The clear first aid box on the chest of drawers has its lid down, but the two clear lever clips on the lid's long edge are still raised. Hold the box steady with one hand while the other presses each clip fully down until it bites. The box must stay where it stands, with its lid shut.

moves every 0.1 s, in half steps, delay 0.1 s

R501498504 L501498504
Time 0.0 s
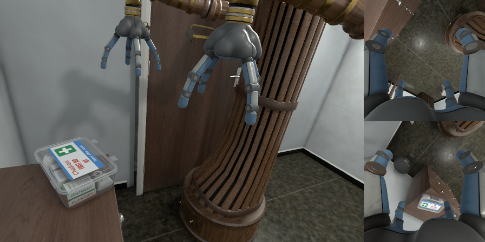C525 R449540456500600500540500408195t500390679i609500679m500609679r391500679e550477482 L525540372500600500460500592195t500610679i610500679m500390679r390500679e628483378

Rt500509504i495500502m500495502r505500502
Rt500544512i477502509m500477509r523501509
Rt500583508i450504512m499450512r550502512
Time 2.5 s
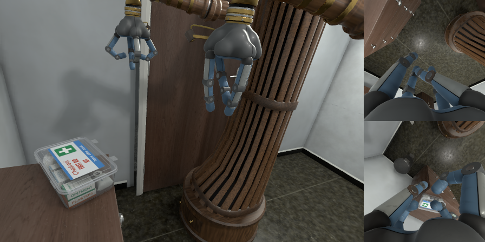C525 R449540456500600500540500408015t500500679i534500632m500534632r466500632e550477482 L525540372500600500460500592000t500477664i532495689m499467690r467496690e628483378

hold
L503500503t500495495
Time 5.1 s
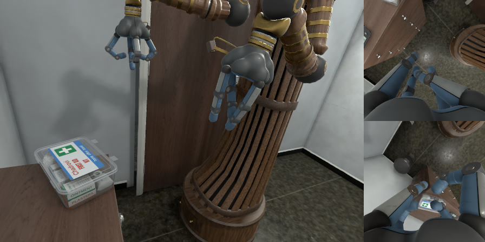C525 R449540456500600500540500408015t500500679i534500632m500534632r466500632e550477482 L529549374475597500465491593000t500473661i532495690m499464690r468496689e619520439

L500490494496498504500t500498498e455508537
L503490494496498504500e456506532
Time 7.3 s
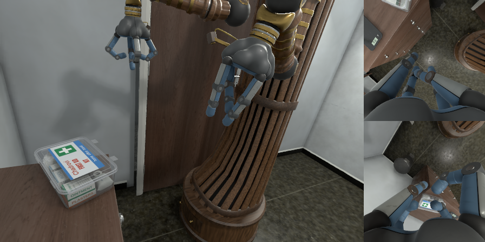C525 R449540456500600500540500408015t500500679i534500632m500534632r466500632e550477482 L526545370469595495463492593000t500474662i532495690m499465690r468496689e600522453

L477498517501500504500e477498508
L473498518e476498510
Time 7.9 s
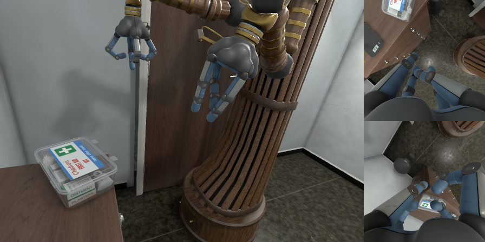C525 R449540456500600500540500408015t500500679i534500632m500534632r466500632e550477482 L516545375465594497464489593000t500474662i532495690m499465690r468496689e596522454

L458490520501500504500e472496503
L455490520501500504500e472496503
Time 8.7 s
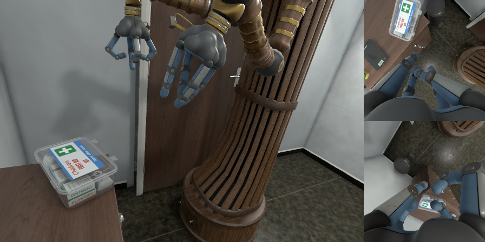C525 R449539456500600500540500408015t500500679i534500632m500534632r466500632e550477482 L494539382459591500466485593000t500474662i532495690m499465690r468496689e586520454

L448474515497502506500e472492489
L448472513497502506500e472490486
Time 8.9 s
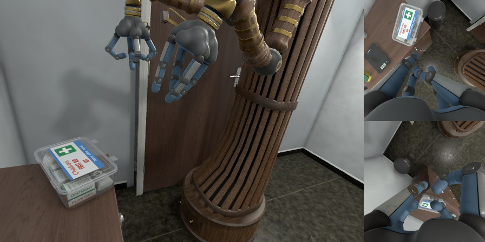C525 R449540456500600500540500408015t500500679i534500632m500534632r466500632e550477482 L488537383457590499466485593000t500474662i532495690m499465690r468496689e583520453

L449472511497500506500e472492483
L448470510496500507500e473492482
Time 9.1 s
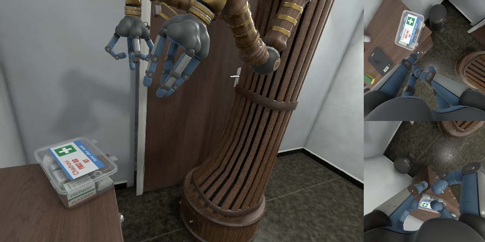C525 R449540456500600500540500408015t500500679i534500632m500534632r466500632e550477482 L482534384455589498467485593000t500474662i532495690m499465690r468496689e580519452

L449468508496500507500e475492480
L453468507497502506500e475490477
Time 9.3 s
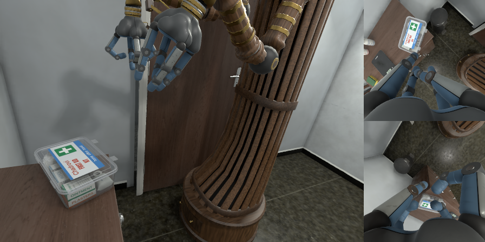C525 R449540456500600500540500408015t500500679i534500632m500534632r466500632e550477482 L476531385453588497467486593000t500474662i532495690m499465690r468496689e578518450

L455468506494502506500e477490474
L456470504493500504500e480490474
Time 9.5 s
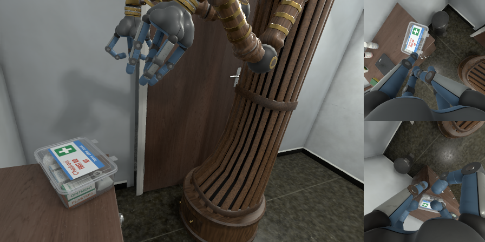C525 R449540456500600500540500408015t500500679i534500632m500534632r466500632e550477482 L471528385452588496468487594000t500474662i532495690m499465690r468496689e575517448

L460472503493500504500e482490473
L463472503494500503500e485490470
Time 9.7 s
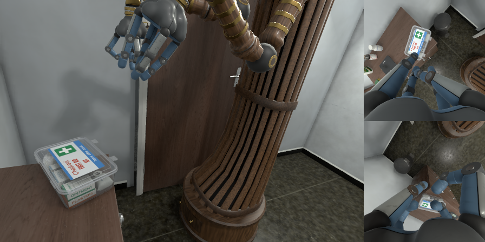C525 R449540456500600500540500408015t500500679i534500632m500534632r466500632e550477482 L466525385451587494468489594000t500474662i532495690m499465690r468496689e573516445

L466474500494500503500e486490469
L469476497492502503500e487490467
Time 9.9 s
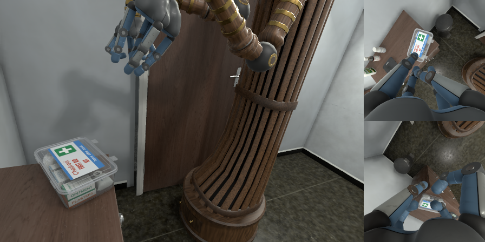C525 R449540456500600500540500408015t500500679i534500632m500534632r466500632e550477482 L462522385450586492468491594000t500474662i532495690m499465690r468496689e572515442

L473480499492502503500e492490466
L477482497493500501500e493490467
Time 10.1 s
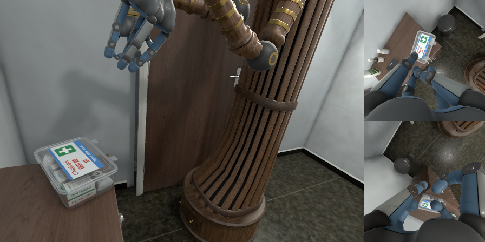C525 R449540456500600500540500408015t500500679i534500632m500534632r466500632e550477482 L458520384450586490469493595000t500474662i532495690m499465690r468496689e570514438

L479486496493500501500e494488466
L482490496492500500500e497488466
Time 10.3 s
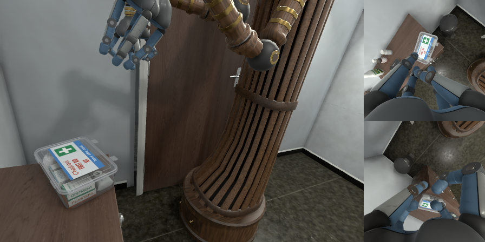C525 R449540456500600500540500408015t500500679i534500632m500534632r466500632e550477482 L456518383450585487469496595000t500474662i532495690m499465690r468496689e570513435

L486492494492500500500e497490466
L489494494493500499500e500490466
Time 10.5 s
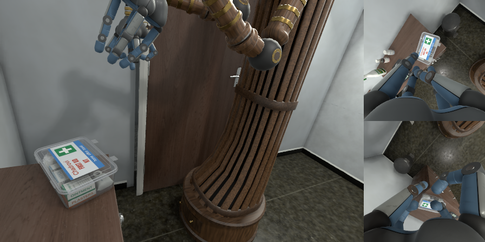C525 R449540456500600500540500408015t500500679i534500632m500534632r466500632e550477482 L453518382450585484469499595000t500474662i532495690m499465690r468496689e570512432

L493498493493500499500e500490466
L494500491492500497500e502490467
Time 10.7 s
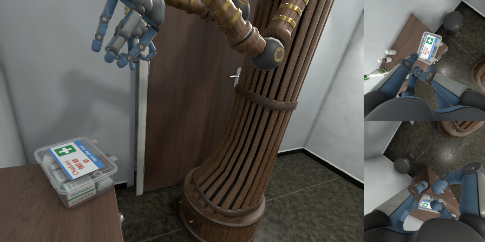C525 R449540456500600500540500408015t500500679i534500632m500534632r466500632e550477482 L452517381451585482469502595000t500474662i532495690m499465690r468496689e570511428

L496504493492500497500e503490469
L499504493494500497500e506490469
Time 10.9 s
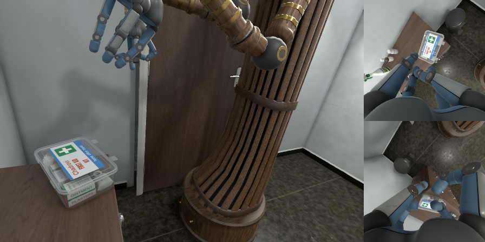C525 R449540456500600500540500408015t500500679i534500632m500534632r466500632e550477482 L452518380452585479469505595000t500474662i532495690m499465690r468496689e571510425

L501506493494498497500e507490470
L503508492494498497500e507492473
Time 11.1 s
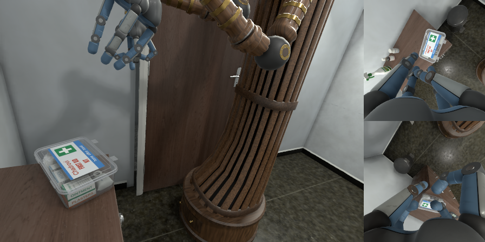C525 R449540456500600500540500408015t500500679i534500632m500534632r466500632e550477482 L451519378453585477468508595000t500474662i532495690m499465690r468496689e572510422

L504510493494500497500e509492475
L506510494494500497500e507492476
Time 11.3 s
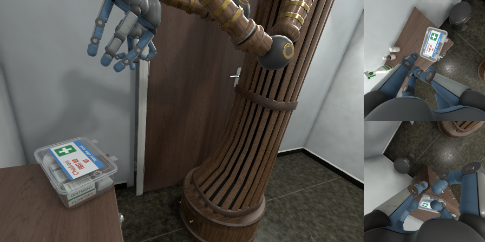C525 R449540456500600500540500408015t500500679i534500632m500534632r466500632e550477482 L452520377454585475468510594000t500474662i532495690m499465690r468496689e573509419

L506510494494500497500e506492477
L507512496496500496500e506492477
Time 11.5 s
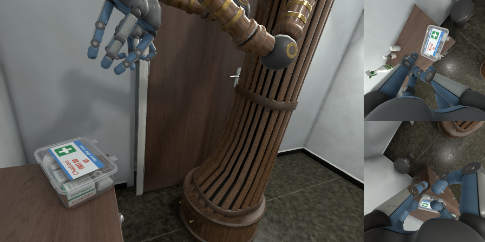C525 R449540456500600500540500408015t500500679i534500632m500534632r466500632e550477482 L452522376455585473468513594000t500474662i532495690m499465690r468496689e574508417

L509510494496500496500e506492480
L507510496497500497500e506494483
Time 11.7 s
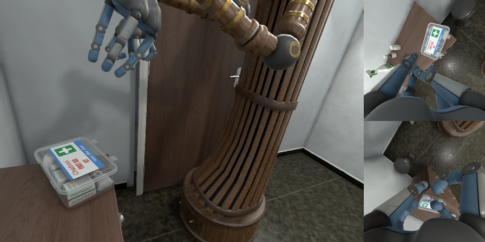C525 R449540456500600500540500408015t500500679i534500632m500534632r466500632e550477482 L453523375457586472468515594000t500474662i532495690m499465690r468496689e575508415

L506508497497500497500e504494484
L506506497e503494486
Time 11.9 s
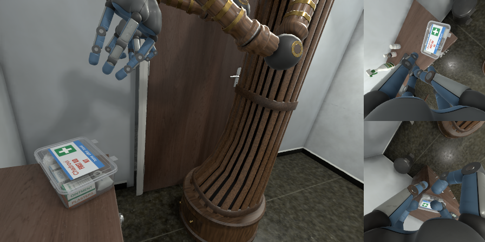C525 R449540456500600500540500408015t500500679i534500632m500534632r466500632e550477482 L454525374458586471468516593000t500474662i532495690m499465690r468496689e576508414

L507504499499500499500e503494489
L506504500499500499500e500496492
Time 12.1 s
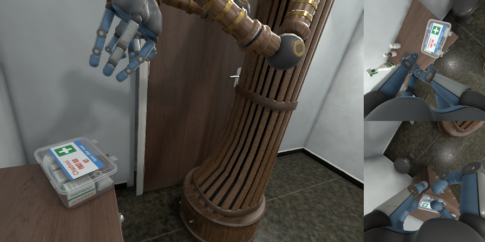C525 R449540456500600500540500408015t500500679i534500632m500534632r466500632e550477482 L454525373458586470468517593000t500474662i532495690m499465690r468496689e577507413

L503502500e499496493
L503500503499500499500e496496493
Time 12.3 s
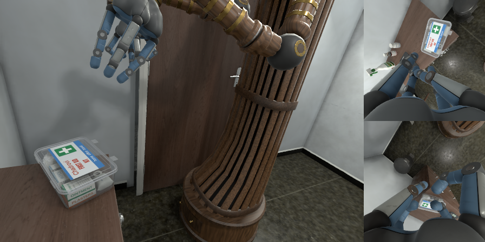C525 R449540456500600500540500408015t500500679i534500632m500534632r466500632e550477482 L454526373459586470468518593000t500474662i532495690m499465690r468496689e578507412

hold
L501498504
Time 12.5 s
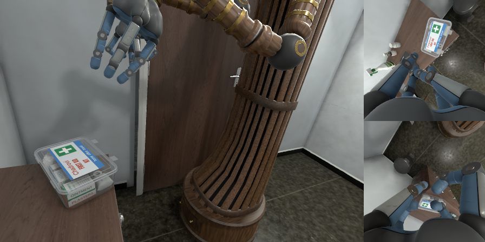C525 R449540456500600500540500408015t500500679i534500632m500534632r466500632e550477482 L455526373459586469468518593000t500474662i532495690m499465690r468496689e578507412

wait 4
L503496506
hold
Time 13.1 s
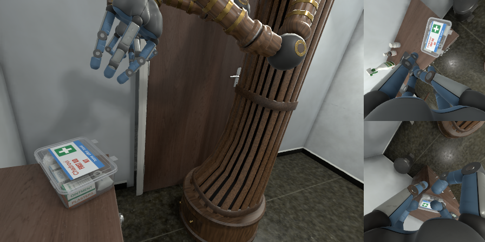C525 R449540456500600500540500408015t500500679i534500632m500534632r466500632e550477482 L455526373459586469468518593000t500474662i532495690m499465690r468496689e578507412

L503496506
hold
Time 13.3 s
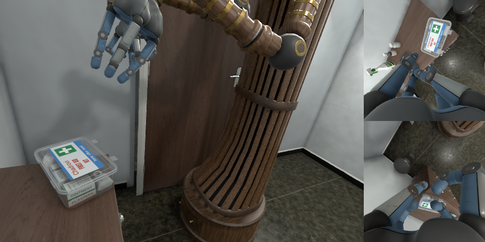C525 R449540456500600500540500408015t500500679i534500632m500534632r466500632e550477482 L455526373459586469468518593000t500474662i532495690m499465690r468496689e578507412

hold
R501498501 L500498503
R500496492494506500500 L494498500501500499500
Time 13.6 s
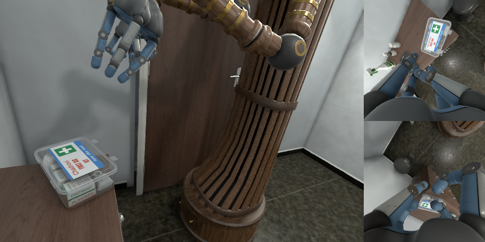C525 R449540456500600500540500408015t500500679i534500632m500534632r466500632e550477482 L455526373459586469468518593000t500474662i532495690m499465690r468496689e578507412

R499494479489514503500 L490498499503502494500
R497490466482522504500 L483498497504504490500
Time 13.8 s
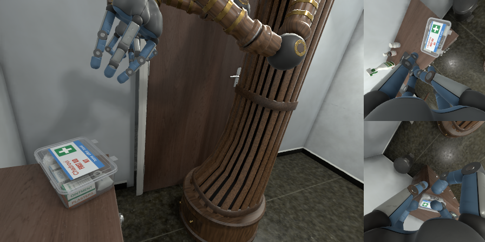C525 R449539455500600499538499408015t500500679i534500632m500534632r466500632e550477481 L454526373459586470468518593000t500474662i532495690m499465690r468496689e577507411

R496488453479526504500 L476496493506506489500
R496486448476528504500e510474482 L473494493509508489500
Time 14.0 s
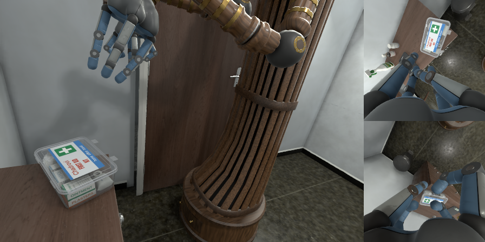C525 R448539451498600493531494405015t500500679i534500632m500534632r466500632e551476480 L452526373462588472470518594000t500474662i532495690m499465690r468496689e574504409

R496488448475528506500e514476483 L475494491509506489500
R496488448475528506500e514480486 L476494493507506487500
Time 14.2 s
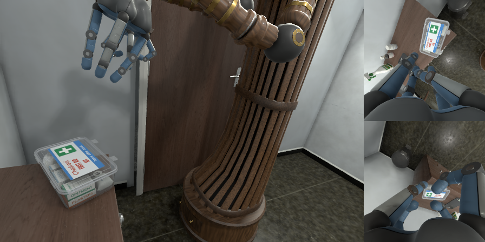C525 R447538445496599485521486403015t500500679i534500632m500534632r466500632e552473478 L449526371465591475474516595000t500474662i532495690m499465690r468496689e570500405

R496488450476530504500e514482489 L477494494507506487500
R496486450476530504500e514484489 L475494494507508487500
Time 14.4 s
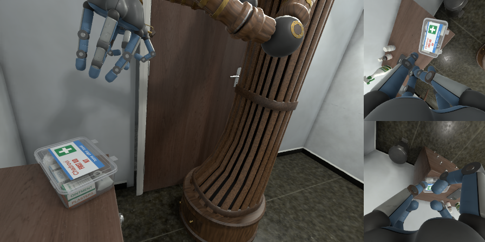C525 R446536438492597476510477403015t500500679i534500632m500534632r466500632e555471477 L447526370470593479477515596000t500474662i532495690m499465690r468496689e565496402

R493486450475528506500e516484490 L475492494507508487500
R493490450475528506500e517486492 L475492494506506489500
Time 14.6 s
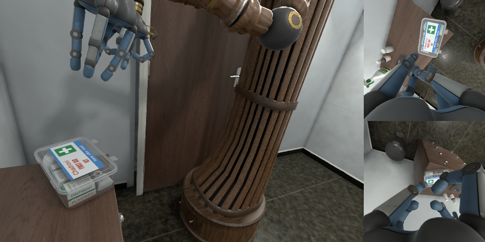C525 R446535432488594469500468405015t500500679i534500632m500534632r466500632e557469476 L444526369474595482480513597000t500474662i532495690m499465690r468496689e560492399

R493488448475530506500e517486492 L475492494507506490500
R492488449475530506500e518488493 L476494493507506487500
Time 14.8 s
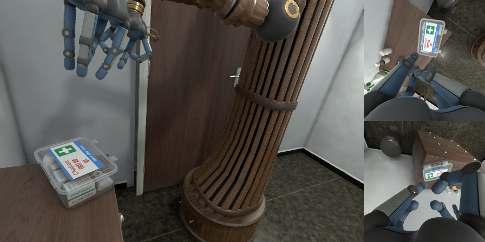C525 R444534426482591462490460409015t500500679i534500632m500534632r466500632e560467475 L441525369478596485483511598000t500474662i532495690m499465690r468496689e556487397

R493488450475528506500e517490494 L476492493507506487500
R492488449475528506500e514490494 L475490494506506489500t500499499
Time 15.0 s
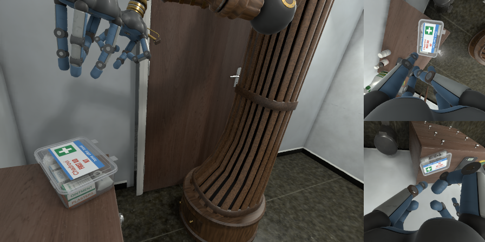C525 R443533420476587456481451415015t500500679i534500632m500534632r466500632e562466474 L438525367482598488486509599000t500474662i532495690m499465690r468496689e551482395

R492488449476530507500 L473490493506506489500
R490486448476530507500 L475490494507506487500
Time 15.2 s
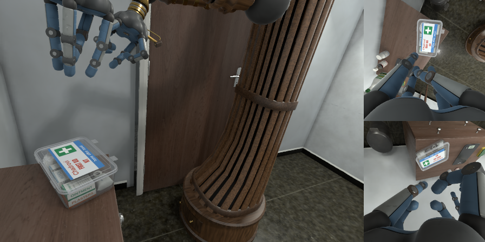C525 R442532414470582451473443422015t500500679i534500632m500534632r466500632e565465473 L436524366487599491488507599000t500474662i532495690m499465690r468496689e545476394

R489488449476528504500 L476488496509506489500
R489488452476528504500 L477488494507508490500
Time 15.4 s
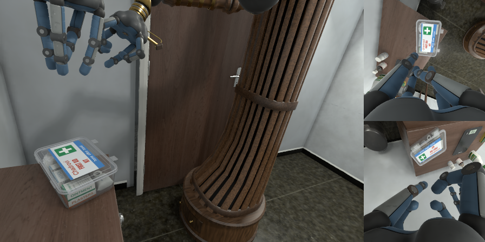C525 R440530407462577448465436431015t500500679i534500632m500534632r466500632e567464473 L433524366492600495491505599000t500474662i532495690m499465690r468496689e539470394

R490490456477526506500e503486492 L479488496504506490500
R493492467483520506500 L484490499504504493500
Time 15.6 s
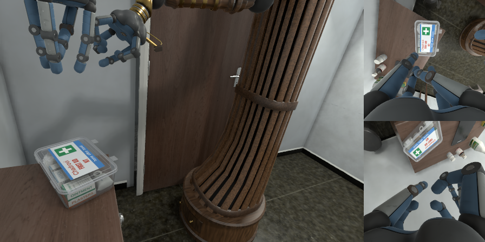C525 R438529401456572446459430441015t500500679i534500632m500534632r466500632e568463472 L430523365496600498494502600000t500474662i532495690m499465690r468496689e534464395

R494492480490512504500 L493490501501502496500
R499494493
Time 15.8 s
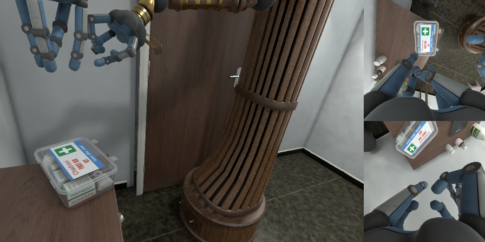C525 R437528397451567445456426450015t500500679i534500632m500534632r466500632e569461472 L428522364499600500495500600000t500474662i532495690m499465690r468496689e529458396

R503496500499502501500 L501496504
L503498503500500500500
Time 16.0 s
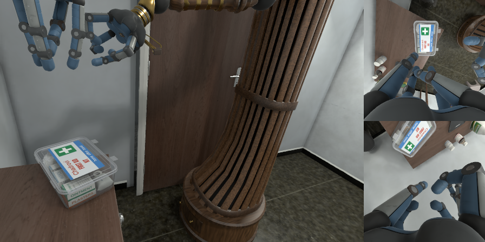C525 R437528396449566445455425452015t500500679i534500632m500534632r466500632e570461471 L427522364500600500496500600000t500474662i532495690m499465690r468496689e528457396

hold
hold
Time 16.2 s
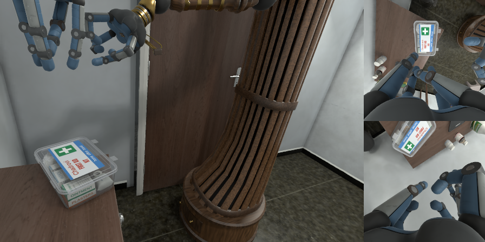C525 R437528396448566445455425452015t500500679i534500632m500534632r466500632e570461471 L427522364500600500496500600000t500474662i532495690m499465690r468496689e528457396

hold
hold
R501498504
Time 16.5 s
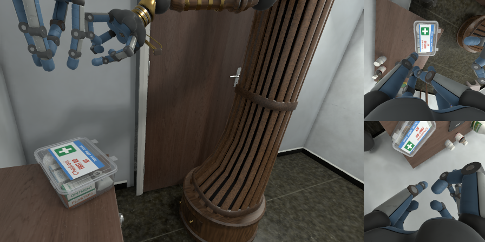C525 R437528396448566445455425452015t500500679i534500632m500534632r466500632e570461471 L427522364500600500496500600000t500474662i532495690m499465690r468496689e527457396

R501496507
hold
hold
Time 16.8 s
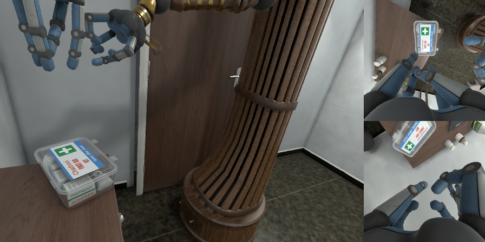C525 R437528396448566445455425452015t500500679i534500632m500534632r466500632e570461472 L427522364500600500496500600000t500474662i532495690m499465690r468496689e528457396

hold
R503502503 L504500504
R503508503e487508499 L503506506e493496501
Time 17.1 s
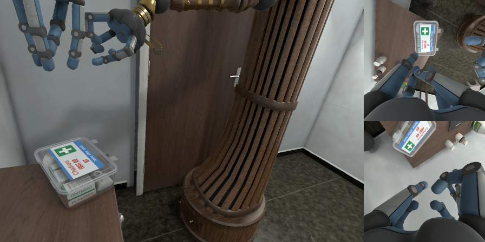C525 R437527396448566445455425452015t500500679i534500632m500534632r466500632e570461472 L427522364500600500496500600000t500474662i532495690m499465690r468496689e528457396

R501518504e487520499 L501518504e490506501
R501528504e487530499 L503528503e490518504
